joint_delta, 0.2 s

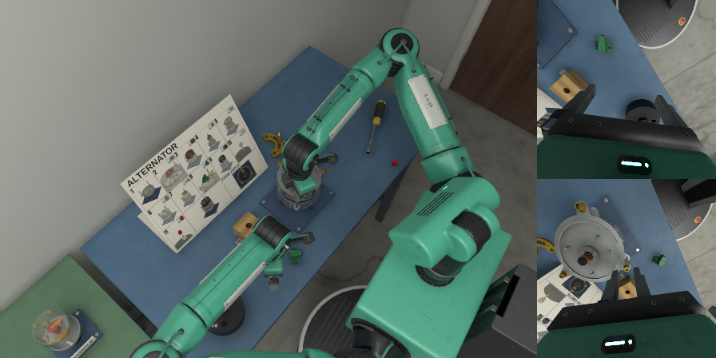R joints 114 34 -105 123 106 -79 25, 444 -98 184, 0 0 -100, -87 50 0, 26. L joints 108 37 -101 133 -80 80 -48, 385 110 152, 0 0 -100, -61 79 0, 110. Torso joints 585. Camera 146 429 1306, 30 -40 -87, -82 -58 -2

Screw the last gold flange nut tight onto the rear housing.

R486498492504481509499500
